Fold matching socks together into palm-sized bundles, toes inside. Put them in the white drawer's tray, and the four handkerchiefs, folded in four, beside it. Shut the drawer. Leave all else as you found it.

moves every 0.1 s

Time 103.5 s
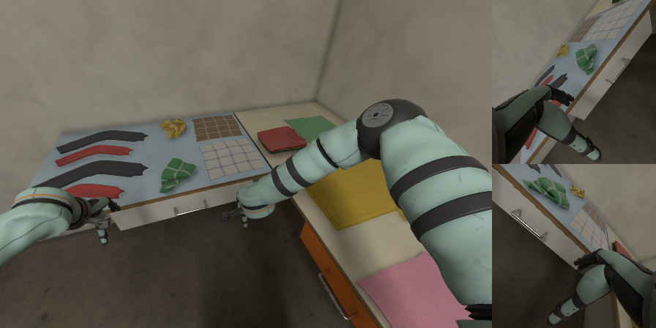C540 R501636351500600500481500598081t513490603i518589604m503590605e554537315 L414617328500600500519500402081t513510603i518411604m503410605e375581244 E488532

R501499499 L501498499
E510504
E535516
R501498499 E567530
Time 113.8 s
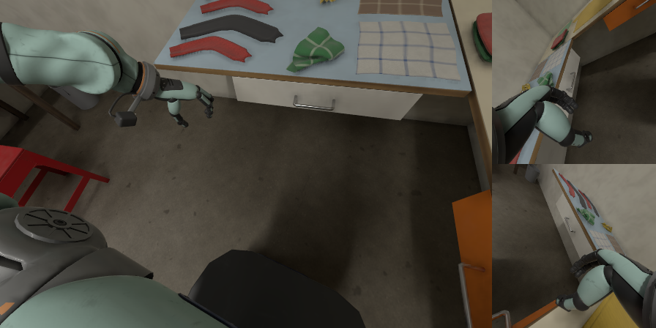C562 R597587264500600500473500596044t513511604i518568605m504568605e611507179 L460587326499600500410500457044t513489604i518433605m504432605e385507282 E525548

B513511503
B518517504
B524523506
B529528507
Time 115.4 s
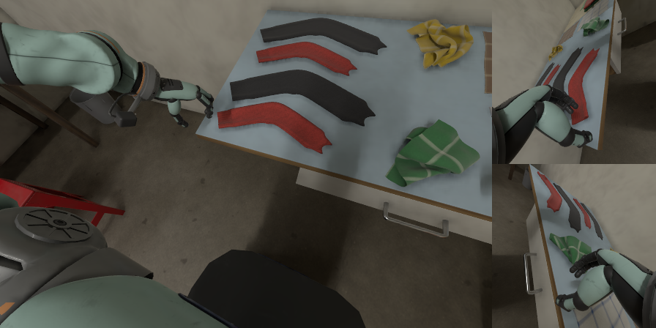C562 R597587264500600500473500596044t513511604i518568605m504568605e611507179 L460587326500600500410500457044t513489604i518433605m504432605e386507281 E525548

B542539510
B538536509
B534532508
B529528507
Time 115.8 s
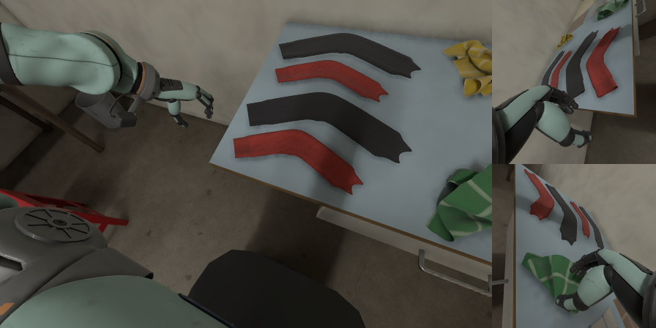C562 R597587264500600500473500596044t513511604i518568605m504568605e611507178 L460587326500600500410500457044t513489604i518433605m504432605e386507281 E525548

B524523506
B519518505
B513512503
B507507502
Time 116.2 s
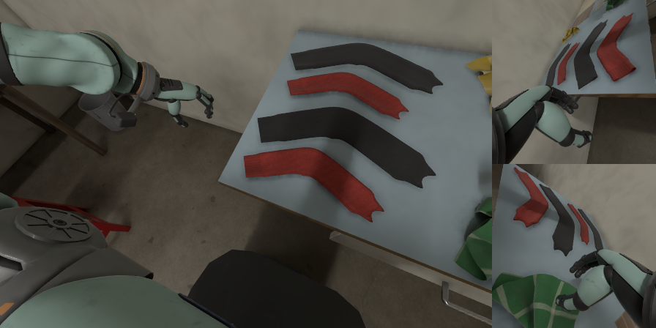C562 R597587264500600500473501596044t513511604i518568605m504568605e612507178 L460587325500600500410500457044t513489604i518433605m504432605e386507280 E525548

hold
hold
hold
hold
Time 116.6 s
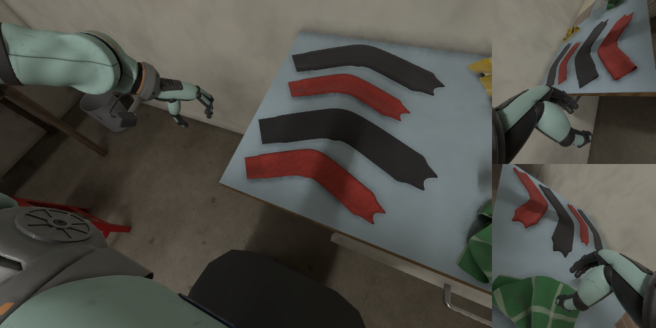C562 R597587264500600500473500596044t513511604i518568605m504568605e611507179 L460587326500600500410500457044t513489604i518433605m504432605e386507282 E525548

hold
hold
hold
hold
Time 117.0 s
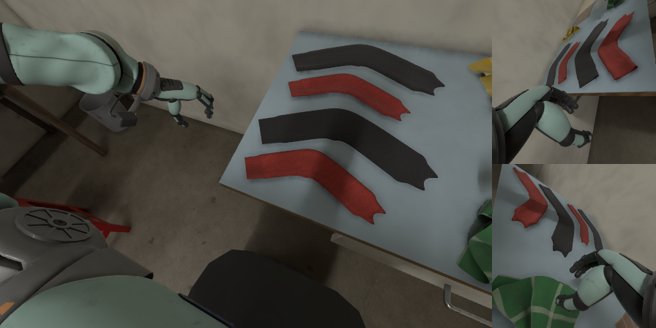C562 R597587264500600500473500596044t513511604i518568605m504568605e611507179 L460587326500600500410500457044t513489604i518433605m504432605e386507281 E525548

E493497
E471489
E441477
E418467
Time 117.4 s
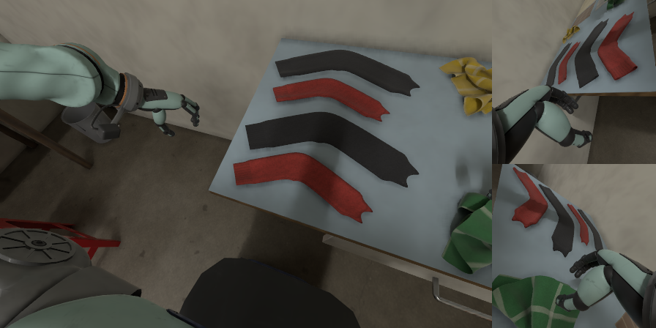C561 R593588273500600500463500593044t513511604i518568605m504568605e616508190 L451587321500600500415500448044t513489604i518433605m504432605e381508269 E519546

E414465
E433473
hold
hold
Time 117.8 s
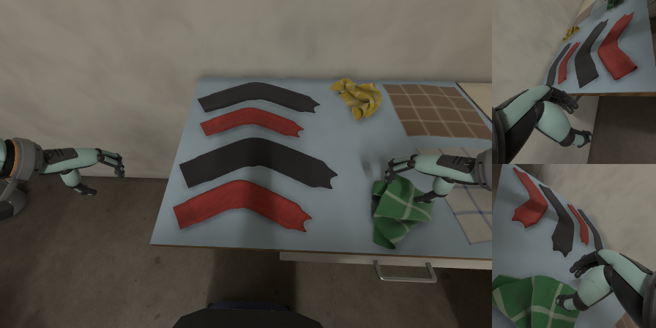C555 R575590297500600500438500578044t513511604i518568605m504568605e622510225 L426589301499600500434500425044t513489604i518433605m504432605e374509231 E501538

hold
hold
hold
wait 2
R497499502500498500500 L503499502500502500500
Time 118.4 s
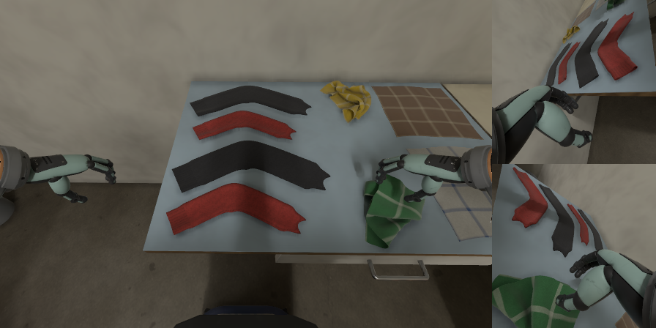C555 R574590299500600500436500577044t513511604i518568605m504568605e622510227 L424589299499600500435500424044t513489604i518433605m504432605e374510228 E500538

R493499507500496500500 L506499507500504500500
R488499514500495500500 L511499513500505500500
R484499519500494500500e526579520 L515499519500506500500
R481498526501495500500 L517499526500506500500
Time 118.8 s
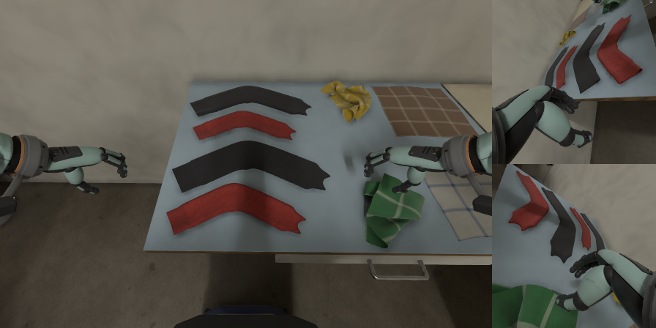C555 R569590305500600499431501572044t513511604i518568605m504568605e630530233 L429590305500600499429499429044t513489604i518433605m504432605e367529235 E500538

R475498531501494500500 L521499531501506500500
R470500534500492500500 L526500535501507500500
R468500536501492500500 L528500536501508500500
R467500537501492500500 L530500537501508500500
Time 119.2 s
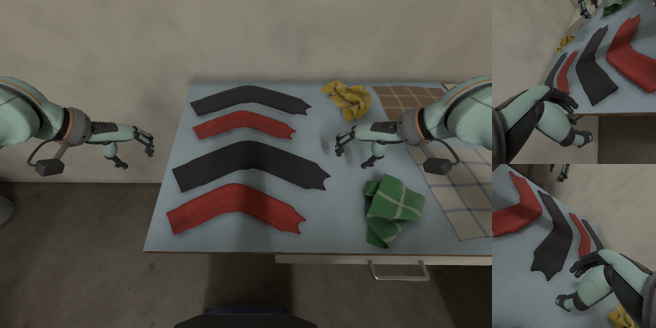C555 R557590320500600499423500564044t513511604i518568605m504568605e626556253 L440590320500600499422500437044t513489604i518433605m504432605e371555254 E500538

R467499537501492500500 L530500537501508500500
R468499536501493500500 L529500537501508500500
R469500536501493500500 L528500536501507500500
R472501534502493500500 L526500533501506500500
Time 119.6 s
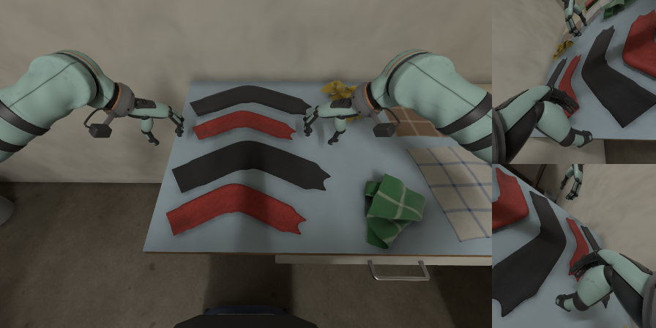C555 R543591337500600499416501555044t513511604i518568605m504568605e611563273 L453591337500600499415499447044t513489604i518433605m504432605e385563273 E500538

R475501530502494500500 L523501530501506500500
R479501525501495500500 L519501525501506500500
R484501521501496500500 L515501521502504500500
R488503516 L511504516502502500500
